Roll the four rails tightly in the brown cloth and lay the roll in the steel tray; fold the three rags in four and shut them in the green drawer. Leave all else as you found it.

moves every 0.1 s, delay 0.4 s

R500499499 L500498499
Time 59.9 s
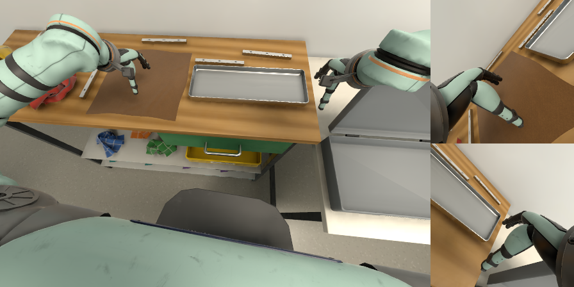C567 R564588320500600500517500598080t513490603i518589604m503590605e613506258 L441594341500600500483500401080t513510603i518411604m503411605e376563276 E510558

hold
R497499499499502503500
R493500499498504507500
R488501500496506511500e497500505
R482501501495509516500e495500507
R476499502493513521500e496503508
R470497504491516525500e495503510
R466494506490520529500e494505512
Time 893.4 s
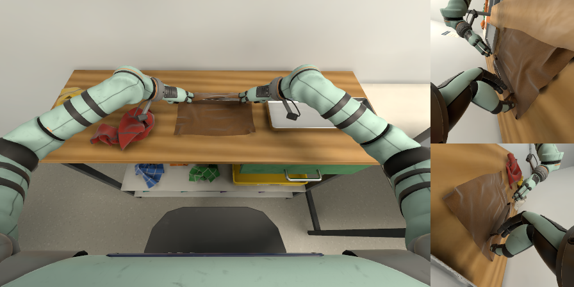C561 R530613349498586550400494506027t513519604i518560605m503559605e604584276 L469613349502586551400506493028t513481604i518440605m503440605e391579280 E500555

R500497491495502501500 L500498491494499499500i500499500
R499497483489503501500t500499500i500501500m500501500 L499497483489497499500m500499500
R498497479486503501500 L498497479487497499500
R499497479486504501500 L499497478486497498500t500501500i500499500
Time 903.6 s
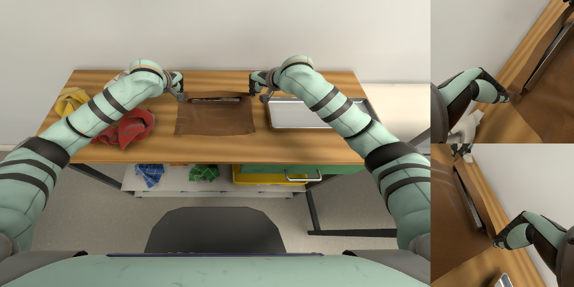C562 R532612358493599514454484587000t510530606i514541605m502539606e597587280 L467612358504599515474516405000t510465605i515457605m503464604e402586283 E500555

R502501494507503503500 L499501494507500498500
R501503494507503503500 L500503494507500498500
R501504494506502503500 L499504494506500498500
R501505494506502503500 L500504494506500498500
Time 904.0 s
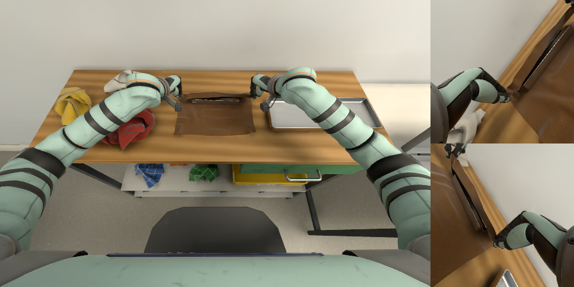C562 R532612355489597523458474587000t510530606i514541605m503539606e599591275 L467612355506597525475526407000t510466605i515457605m503464604e399589279 E500555

R500504494506502503500 L499505494507500498500
R500504494506502502500 L499505494507500498500
R500502496504501501500 L500502496
hold
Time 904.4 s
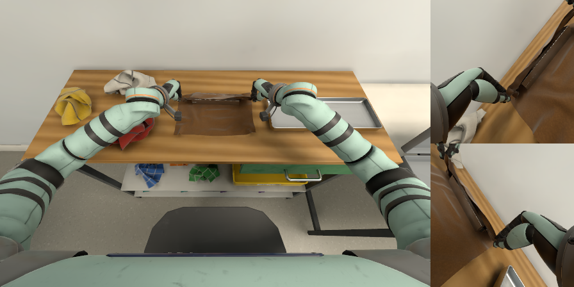C562 R533614353485593534463463585000t510530606i514541605m503539606e600598267 L466613353510593536476537410000t512465605i514457605m503465604e397594272 E500555

hold
hold
R500502498501500501500 L500502497501500500500
R500505497502500501500 L500505495502500500500
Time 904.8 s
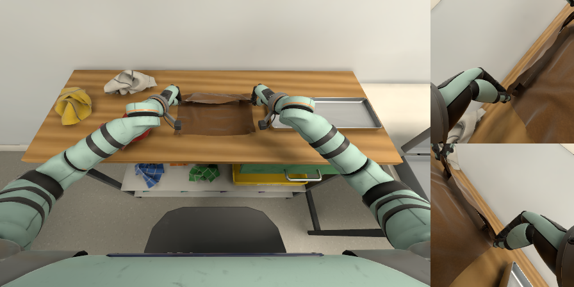C561 R533615352484590540466456583000t510530606i514541605m503539606e599601263 L466615352511590542477544413000t512464605i514457605m504465603e396597269 E500555

R499506496502500501500 L501506495503500500500
R499506497502500501500 L501506495
R499506498 L500506497501500499500
R499506499 L500506499
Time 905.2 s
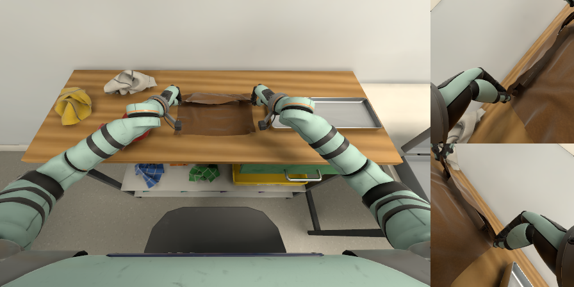C562 R533616352483590541466456583000t510530606i514541605m503539606e599601262 L466616351511590543477544413000t512465605i514457605m504465603e396597268 E500555

R500505500 L500506499
R500505500 L500505498
hold
L500499499
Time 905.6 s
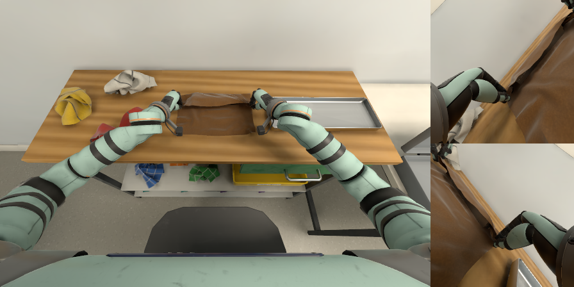C561 R532620351482588543467453582000t510530606i514541605m503539606e598604259 L467620350512588545477547415000t512465605i514457605m504465603e397600265 E500555

hold
hold
hold
R501500497t504518494i502491497m501496497 L499497498t501485495i502511496m500499500
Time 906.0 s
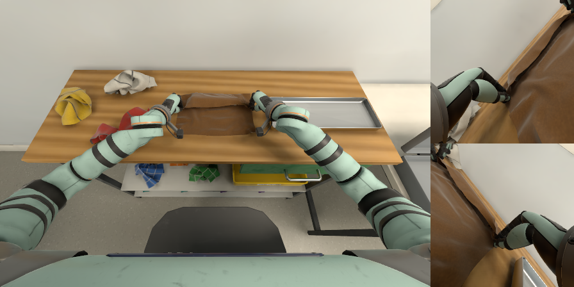C561 R532621351482588543467453582000t510530606i514541605m503539606e597604259 L467622350512588545477547415000t512465605i514457605m504465603e397601264 E500555

R502498496t503513496i503495498m501499498 L499496497t501491497i503507498m500497501
R504497496t502502498i502504500m501509500 L498496496t500503499i502499500m500489502
R505495496t501504499i501501500m501504500 L497494496t500500499i502499500m500493502
R503491496499498499500t501498499i500506499m501509499 L497491496498502501500t498505499i501494499m500491501
R502489496497497498500t501499499i500503499m500503499 L497490496497505502500t499500499i502495500m500498500
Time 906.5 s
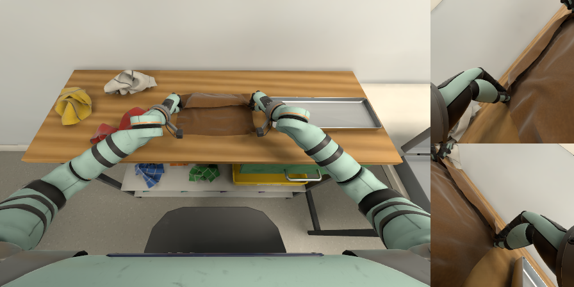C561 R532621351482588543467453582000t511531606i516542605m503539606e597604259 L466621349512588545477547415000t513465605i515457606m504465604e397600264 E500555

R502488497496496498500t501493499i500509498m500507499 L498489497496506502500t499505499i501491498m500493500
R501488497496495498500t500497500i500503500m500502500 L498489497495505501500t499502499i500496499m500497500
R501488496496495498500t500493501i500507501m500507501 L498488497496505501500t500507500i500494500m500492500
R501488495496496498500t500492500i500507501m500508500 L498489496496505501500t500510500i500491501m500490500
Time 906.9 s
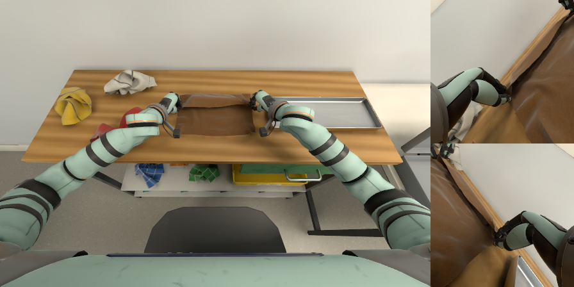C561 R534619350482589542465455582002t512532605i518547605m504547605e600603259 L465619348512589544475545414000t513468605i517455606m504455605e395599264 E500555

R500492497497497499500t500493500m500507500 L499492497i500492501
R500497499499499500500m500504500 L499496498499501500500m500494500
hold
R500498499
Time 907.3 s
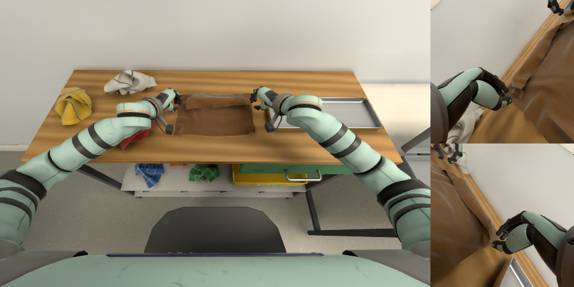C562 R535615348483592535458461582014t513526605i518553605m504553605e604596263 L464615347514592537467539414011t512472604i518448605m503449605e390592267 E500555

R500498498500499500500t500499500m500501500 L500499499500501501500
R499498494498494498500 L501498494498507502500
R498497489496489496500i500501500 L502497489495513503500
R497497487495487496500 L502497487494516504500
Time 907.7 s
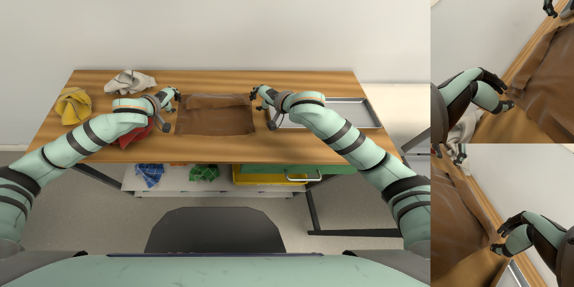C561 R534614348482593533456462582025t513521604i518558605m504558605e606594264 L464614346514593535465538414025t513480604i518441605m503441605e389589268 E500555

R497497487494486496500t500499500 L501497487494516504500t500501500i500499500m500499500
R498497487494486495500 L501497487494516504500
R498497487494486495500 L502497487494516504500
R497497487494486496500 L502497488494516504500
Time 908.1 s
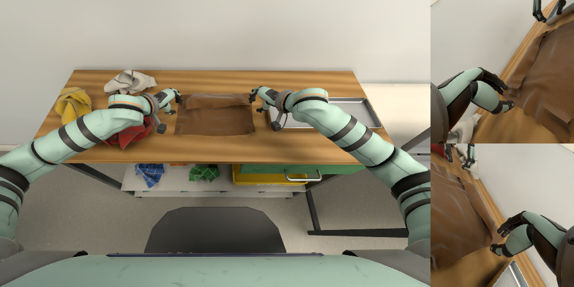C561 R534613344483595528446467578026t513520604i518559605m504559605e608590266 L465613343515595529453532418026t513480604i518441605m503441605e386585270 E500555

R496498487494486496500m500501500 L501498488494516504500
R496500487496486496500 L502499487495516504500
R496501487497486496500t500499500i500501500 L502501487497515504500t500501501e500485507
R497502487497487496500 L502503487497515504500
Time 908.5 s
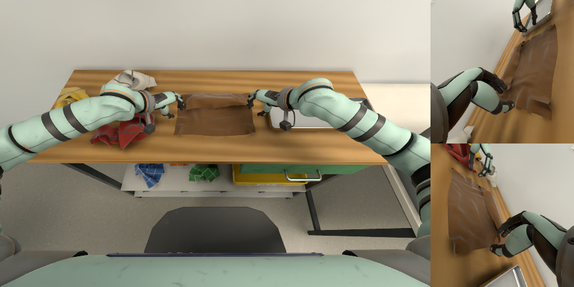C561 R533613339485598516429478567027t513519604i518559605m504559605e613580270 L465613337514598517433522430027t512480604i518441605m503440605e382574273 E500555

R497503488498487495500 L502503487497515504500t500501500i500499500m500499500
R496503488498486495500 L503503487497515504500
R496503488497486496500m500501500 L503503487497515504500
R496503488497486496500 L502503487498515504500
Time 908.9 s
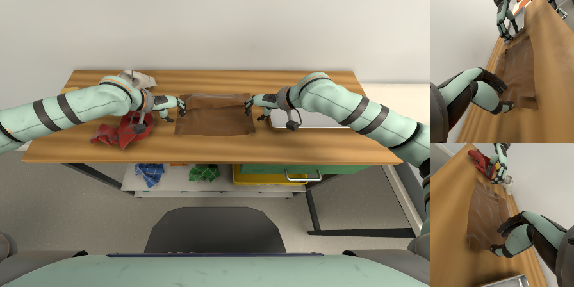C561 R531614333489599508415486551028t513519604i518560605m504560605e613575273 L466614332511599509417514446028t512481604i518440605m503440605e381566276 E500555

R496502489498487496500 L502503488498513504500
R498501492 L501501492498508503500
R499499496500498499500
hold
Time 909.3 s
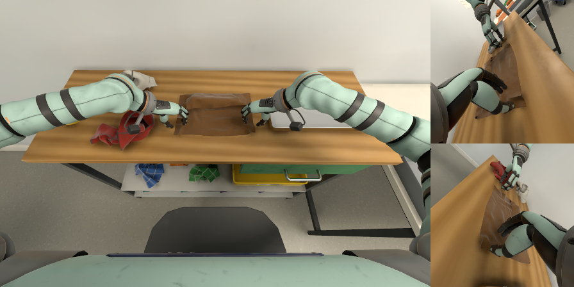C562 R529616327495600502405495530029t512519604i518560605m503561605e611573276 L467616326505600503405506469030t512482604i518440605m503439605e382563279 E500555

hold
R500503499500498500500m500499500 L501503499500502500500
R499507499500496500500 L502507500500504500500i500501500
R499509499500496500500t501505499i500497499m500498499 L501508501500504500500t500499500m500501500
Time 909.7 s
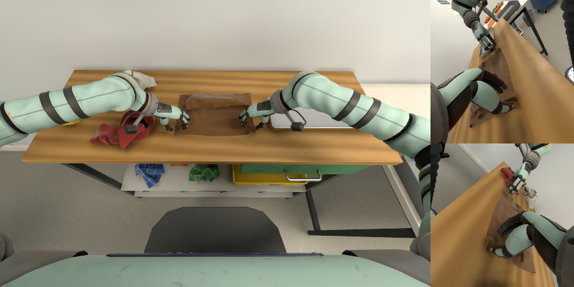C561 R529616326498600501403497524029t512519604i518560605m503561605e611573277 L467617324503600501403503476030t512482604i518440605m503439605e383563280 E500555

R499508499500496500500t500501500i500499500m500499500 L501507501501504500500
R499506499 L501506500
R500505499500499500500 L500504499500501500500
R500504499 L500504499
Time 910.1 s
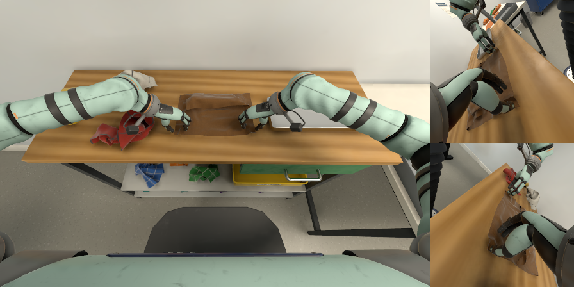C562 R529619325498600501402497520028t513519604i518560605m503560605e610574277 L467620324503600500402503480029t512482604i518440605m503439605e384565280 E500555

R500503499t500499500 L500503499
L500501499
R501501499
Rt500501500i500498500m500498500 Lt501498500i500503500m500503500
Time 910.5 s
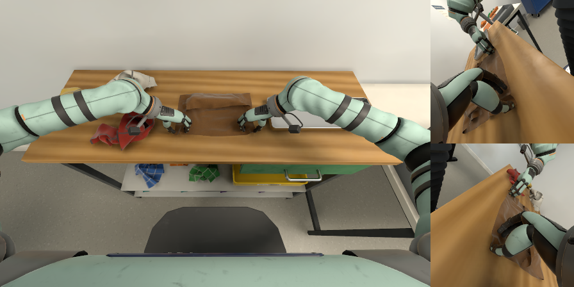C561 R528622326497600501401497517027t513520604i518559605m504559605e609576277 L468622325503600501402503483028t512481604i518440605m503440605e385567281 E500555

Rt500502500m500499500 Lt501497500m500501500
Rt501507499i500495499m500497499 L500501499t501492499i499506499m500503499
Rt501513497i500492498m500496499 Lt501486497i499509498m500504499
Ri500492498m500496499 Lm500504499
Rt501509498m500496499 Lt501490497i500506498m500504499
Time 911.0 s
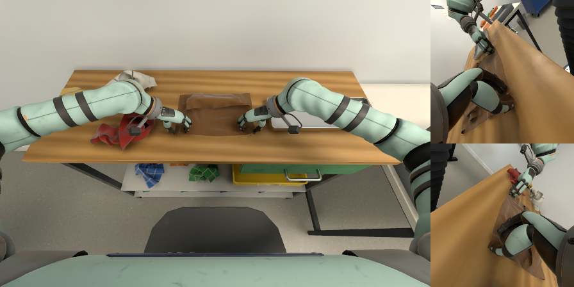C561 R529623326498600501401498517026t512520604i518559605m504559605e609576278 L468623325502600501402503483026t512480604i518442606m503442605e385567281 E500555

Ri500496499 Li500505499m500504500
Rt500503500m500497500 Lm500503500
Rt500503500i500497500m500497500 Lt500498500
Rm500497500 Lt500498500i500502499m500502499
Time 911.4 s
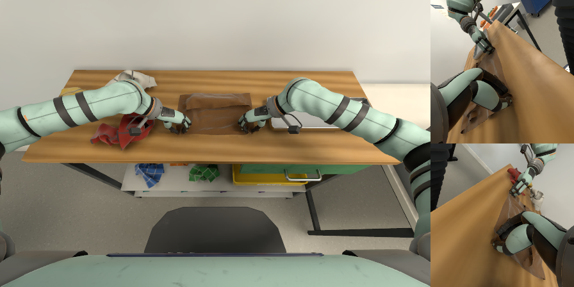C561 R529623326498600501402498517011t513530602i518552604m504555604e609576277 L468623325503600501402503483010t513470602i517449604m503445604e385567281 E500555

R500499499t500503500i500497500m500497500 Lt500497500i500503499m500503499
Rt500503499i500496499m500497499
Rt500504499m500497500 Lt500497499
R500498499i499496499m500497500 L500497499t500496499i500504499m500502500
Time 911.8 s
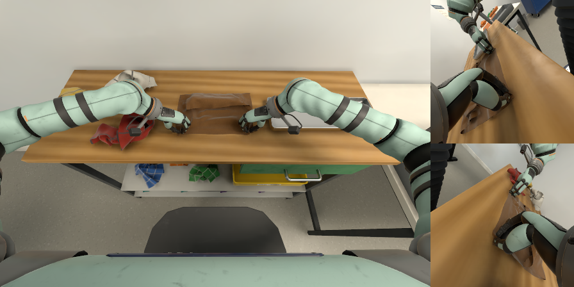C561 R529623326497600501402497517003t514535601i518548603m504552604e609577277 L468623325503600501402503483002t514465601i517453603m503448604e385567281 E500555

R500496499 L500495499
R500494499t500504499i499495499m500498500 L500494499i500505499
R500493499t501505498 L500493499m500502500
R500493499i500494498m500498499 L500493499t501496499i500506498
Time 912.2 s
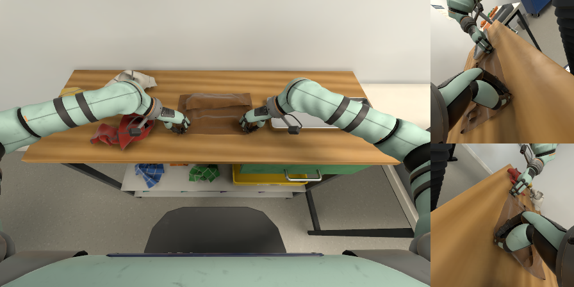C561 R529623326497600501402497517000t514536602i518547604m504549603e609577277 L468623325503600501402503483000t514464601i517453603m503451603e385567281 E500555

R500493499t501506498 L500493499t501495498
R500494499 L500495499
Rm500499500 L500497499m500502500
Li499506498
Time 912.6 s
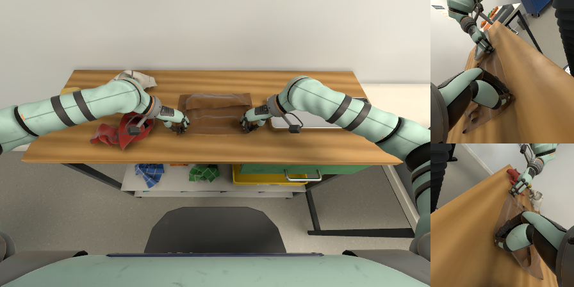C562 R528621325498600501402497517000t513536602i517547604m504547604e609575277 L468621325503600501402503483000t513464602i518453604m503452603e385566281 E500555

hold
Ri500494498 Lt500494498
Rm500498500
Li500506498
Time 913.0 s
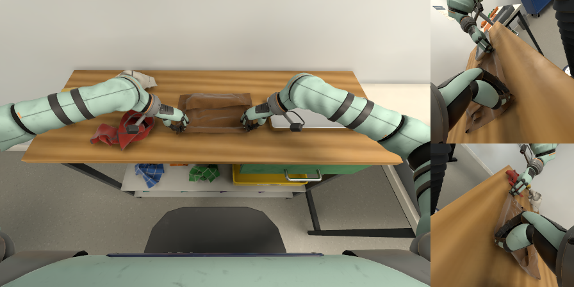C561 R529620325498600501402497517000t513536602i517546604m504546604e609574278 L467620325503600501402503483000t514464602i518453604m503453604e385565281 E500555

R500497500t501507498 L500497500i500507498
R500493503499500500500i499493498 L501493503499500500500m500502499
R500490505 L501489505t501493498
R500489505498500500500t501508497m500498499 L500489505499500500500
R500489506i500492497m500497499 L500489505498500500500
R500489506499500500500 L500489505i499507497
R500489506498500500500 L500489506499500500500
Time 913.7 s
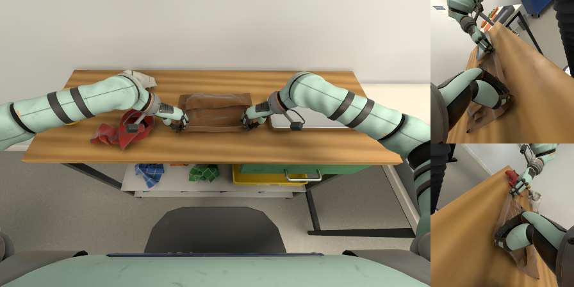C561 R528618327497600500402498517000t513536603i518546605m503545604e609573279 L468618326503600500402503483000t513465602i518454605m503454604e385564282 E500555

R500488508498500500500 L500488508498500500500
R500487510498500500500 L500487510497500500500i500508497
R500487510497500500500 L500486511497500500500
R500487510497500500500 L500486511497500501500t501493497
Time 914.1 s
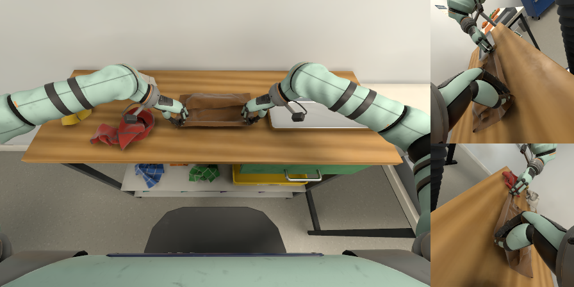C562 R528614329497600498401498517000t513536603i518546605m503545604e608571281 L468614328503600498402502483000t513464602i518454605m503454604e386562283 E500555

R500488510497500500500 L500486511497500501500
R500488511497501500500 L500487511497499500500
R500488512497501500500 L500488512497499500500
R500489513496501499500 L500489514496498500500
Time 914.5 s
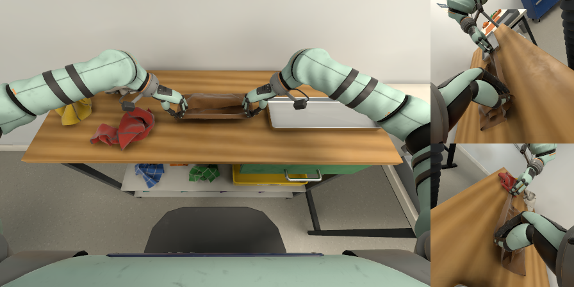C562 R528609333497600493401499517000t513536603i518546605m503544604e606568284 L468609332503600493401502483000t513464602i518454605m503454604e388560286 E500555

R500489514496502499500 L499489515496498500500
R500489514496502500500 L500489515496498500500
R500489514496502500500t501509497 L500489514496498500500
R499490514496502500500 L500490514496499501500
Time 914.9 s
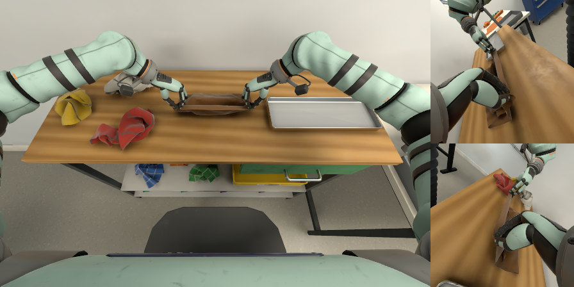C562 R529604339497599487402500518000t513536603i518546605m503544604e601564290 L468603339502599488402500482000t513464602i518454605m503454604e393557291 E500555

R500492515496501499500 L500492515496499501500
R500495515496501499500i499492497 L500494516496498500500
R500496515496502499500 L500495517496498500500
R500495516496502499500 L500495517496498501500
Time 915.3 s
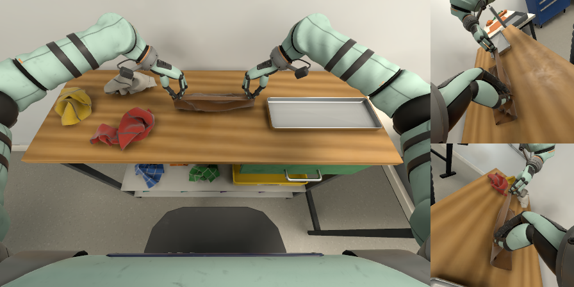C562 R528600345497598481402501520000t513536603i518546605m503544604e597562293 L468600344503598481402499479000t513464602i518454605m503454604e397555294 E500555

R500494516496502500500 L500495516496499501500
R500497515497502500500 L500497515497498501500
R500501514498502499500t501509496 L500500515498497501500
R499503514499503498500 L500503515499497501500
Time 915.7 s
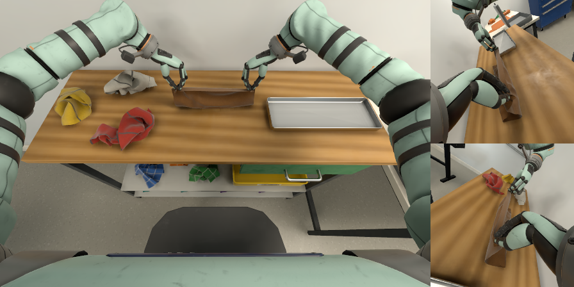C562 R528598352498597474403504522000t513536603i518546605m503545604e590559298 L468597352503597474403497478000t513464602i518454605m503454604e404554298 E500555

R500504514499503498500 L500504515500497501500
R500504514500503499500 L500504514500497502500
R500504514500503499500 L500504514499497502500e540502508
R500503510499502499500 L500504510e540502508
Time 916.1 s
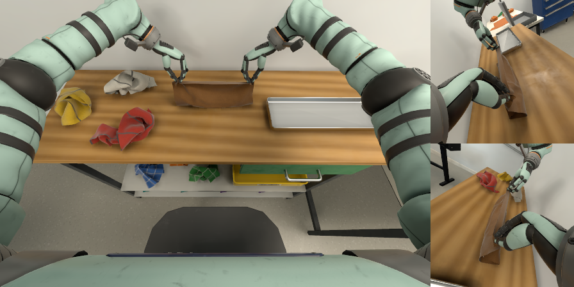C562 R528598359497595469403505525000t513536603i518546605m503545604e580557302 L468597359503595469403495475000t513464602i518454605m503454604e414553303 E500555

R500500502500501499500
L500499498
R500498496
hold
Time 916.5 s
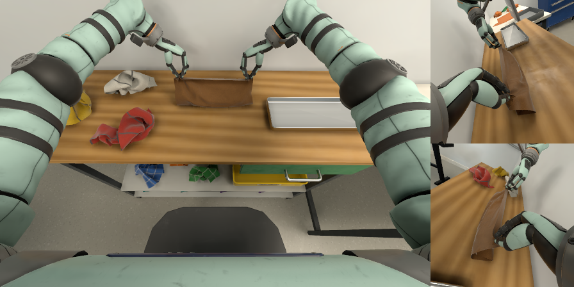C562 R528600367497594467405507529000t513536603i518545605m503545604e568555305 L468599367503594467405492471000t513464602i518454605m503454604e427553306 E500555

L500498497
hold
hold
hold
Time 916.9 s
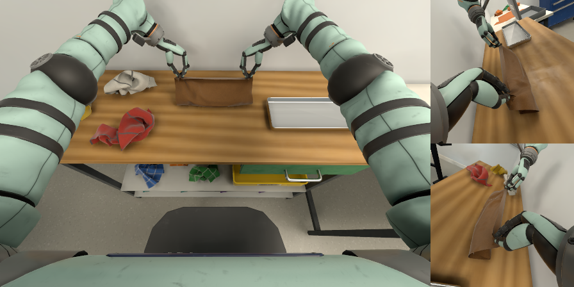C562 R528601368497594467405508530000t513536603i518545605m503545604e564554306 L468600368502594467405492470000t513464602i518454605m503454604e431553306 E500555

hold
R500502500503501500500 L500502500503499500500
R500506503506502499500 L500507503506498500500
R500508504508502499500 L500509504508497501500
R500508504508502500500 L499508504508498501500
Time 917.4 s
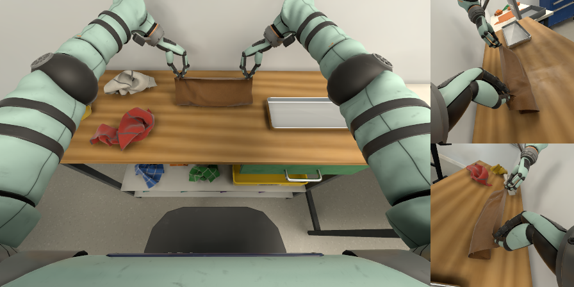C562 R528601368498594467405508530000t513536603i518545605m503545604e564554306 L468600368502594467405492470000t513464602i518454605m503454604e431553306 E500555

R501507504508502500500 L500508505508498500500
R500507505508502500500 L500508505508498500500
R500509504506503500500 L500509503506498500500
R500509502505503500500 L500509502504497500500
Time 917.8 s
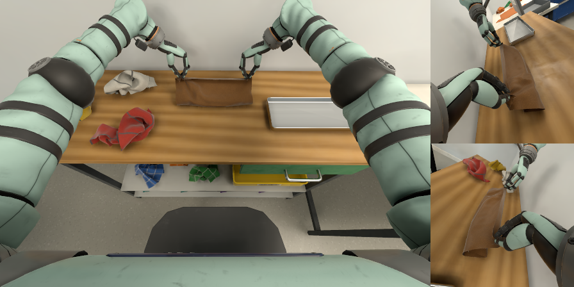C562 R528605371498597475406506533000t513536603i518545605m503545604e568557305 L468604371502597476406494467000t513464602i518454605m503454604e427556305 E500555

R500509501504502500500 L500510502504497500500
R500509502504502500500 L500509502504498500500
R500510502504502499500 L500509502504498500500
R500509501504502499500 L500509502504497501500m500502500
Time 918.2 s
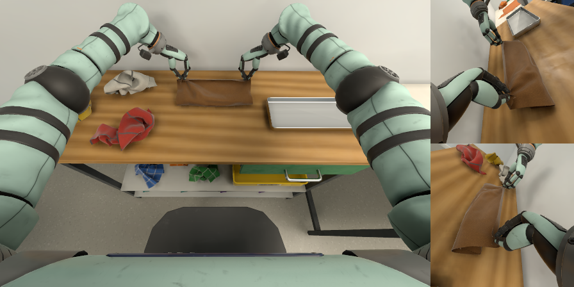C562 R528608374498599484407503536000t513536603i518545605m503545604e570559304 L468608374502599485407497464000t513464602i518454605m503454604e425558305 E500555

R500508500504502500500 L500508500504498501500
R501507499503502500500 L500507499503499500500
R500507498502502500500 L500507499503498500500
R500507499503501500500 L500507499
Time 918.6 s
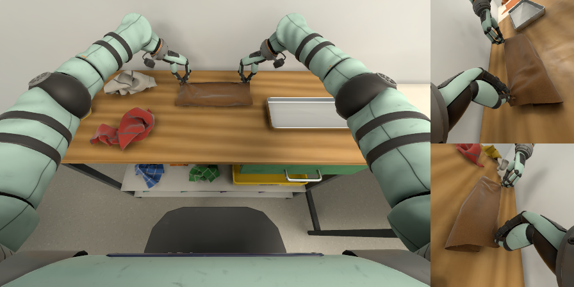C562 R528614376498600491408502540000t513536603i518545605m503545604e572562303 L468614376503600491408499460000t513464602i518454605m503454604e423562304 E500555

R500507499503501500500 L499507499502499500500
R500507499502502500500 L500507498502498500500
L500504498502499500500
R500500498
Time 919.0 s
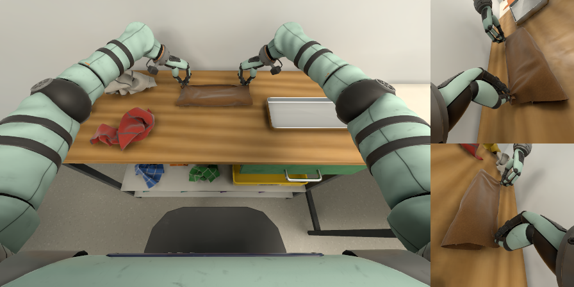C562 R528618377498600495409500542000t513536603i518545605m503545604e573565302 L468618377502600496409500458000t513464602i518454605m503455604e422564303 E500555

hold
hold
hold
hold
